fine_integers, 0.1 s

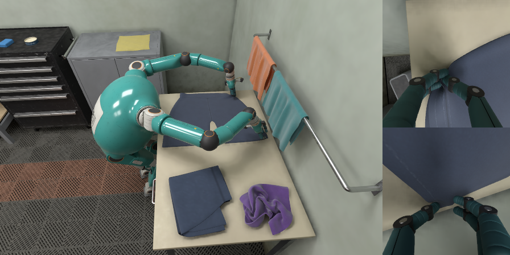R 713 -391 821, 57 -10 -82, 44 87 21, 25, tips 0 -21 145, 12 21 147, -12 21 147. L 706 3 819, 25 -8 -96, -37 -93 -3, 0, tips 0 0 144, 12 -3 147, -12 -16 144. Base. Camera 26 -1041 1802, 22 64 -74, 94 -33 0
71268,-39113,82121,6597,24386,793,2491,0,-2092,14470,1151,2127,14659,-1152,2091,14652,70618,273,81863,30307,-5952,4152,0,0,23,14368,1151,-347,14720,-1152,-1565,14399,0,0,0

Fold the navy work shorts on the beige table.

71362,-38807,81714,6989,24411,1183,1772,0,-1868,14587,1151,1627,14659,-1151,1591,14652,70652,269,81538,30304,-5941,4097,0,0,-1796,13149,1151,1579,13693,-1152,-550,14034,-2,0,0
